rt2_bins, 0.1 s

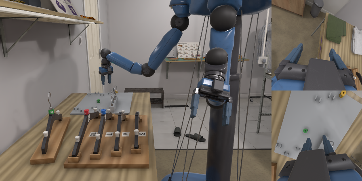R 517 -524 163, 1 -24 -97, -95 -31 7, 41. L 335 539 258, 40 50 -77, 91 -31 27, 94. Base. Camera 731 1122 528, -25 -93 -25, -96 26 -2

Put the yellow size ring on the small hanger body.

0 121 111 125 127 128 118 145 128 128 128 128 128 128 0 128 128 128
